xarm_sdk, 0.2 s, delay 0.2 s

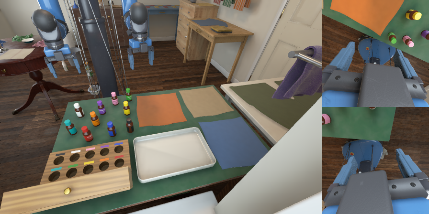R 394 -237 198, 0 0 -100, 0 -100 0, 94. L 520 105 224, 0 0 -100, 0 -100 0, 94. Base. Camera 1180 -161 569, -64 38 -67, 48 87 3
right.set_servo_cartesian([394.2, -236.8, 197.9, -180.0, -0.1, 0.0])
right.set_gripper_position(850)
left.set_servo_cartesian([520.2, 104.8, 224.0, -180.0, -0.1, 0.0])
left.set_gripper_position(850)
base.move(0.0, 0.0, 0.0)

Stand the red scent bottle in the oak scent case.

right.set_servo_cartesian([395.4, -236.9, 197.4, -180.0, 0.0, 0.0])
left.set_servo_cartesian([521.6, 104.6, 223.0, -180.0, 0.0, 0.0])
base.move(65.2, 51.9, -4.9)
